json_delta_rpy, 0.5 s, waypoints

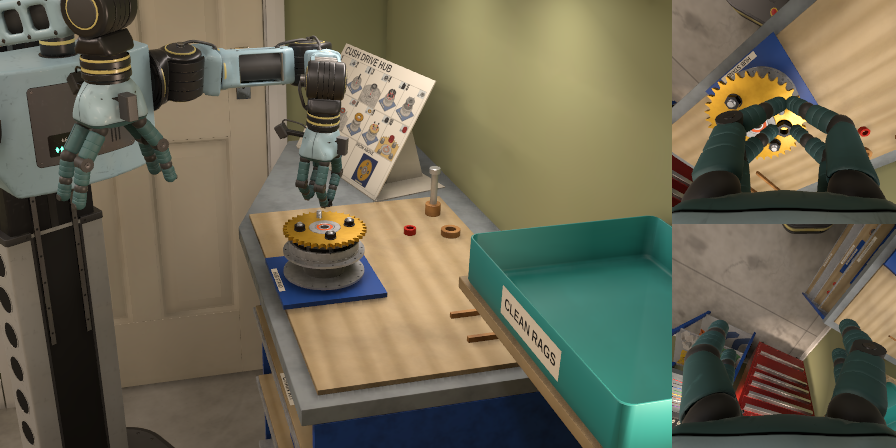R 561 -191 372, 0 0 -100, 0 100 0, 112, tips 19 -66 131, 19 66 131, -19 66 131, -19 -66 131. L 396 305 161, -7 -3 -100, -41 91 0, 0, tips 19 9 129, 19 -5 128, -19 -14 131, -19 15 131. Base. Camera 1507 -717 785, -66 63 -41, 69 72 0

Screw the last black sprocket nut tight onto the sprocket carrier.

{"right": {"position": {"x": 0.1, "y": -0.2, "z": -0.2}}, "left": {"position": {"x": 0.1, "y": 0.2, "z": -4.2}, "rotation": {"roll": 0.0, "pitch": -0.1, "yaw": 0.1}, "thumb": {"thumb_x": 0.0, "thumb_y": -4.6, "thumb_z": -1.8}, "index": {"index_x": 0.0, "index_y": 6.7, "index_z": -4.0}, "middle": {"middle_x": 0.0, "middle_y": 15.5, "middle_z": -6.7}, "ring": {"ring_x": 0.0, "ring_y": -15.6, "ring_z": -6.7}}, "base": {"forward": 0.0, "left": 0.2, "turn_left": 0.0}}
